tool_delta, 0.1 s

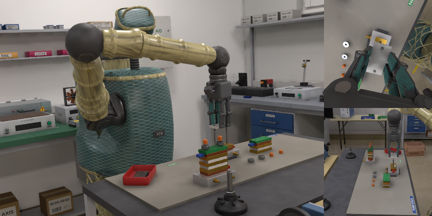R 196 266 1354, 0 100 1, -56 0 83, 38. Camera 410, -1 15 99, 100 6 0

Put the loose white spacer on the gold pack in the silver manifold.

R500500510500500500490
